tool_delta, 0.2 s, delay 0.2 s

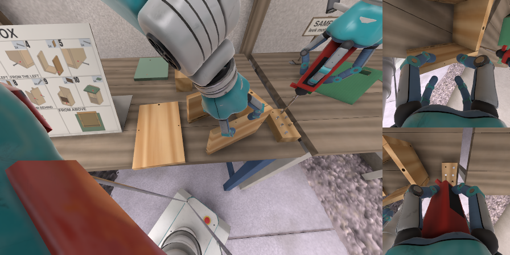R 299 178 278, -2 100 2, 76 3 -65, 34, tips 0 -25 122, 22 0 122, 0 23 122, -25 0 122. L 99 226 192, 47 86 20, 23 -34 91, 56, tips 0 34 123, 34 0 123, 0 -35 123, -34 0 123. Base. Head 35 55. Camera 1225, 0 82 57, 100 0 0

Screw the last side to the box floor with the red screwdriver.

R500501507500500500485t500539469i454501452m498452450r550501448 L500500500500500500501t500500500i500500500m500499499r500500500
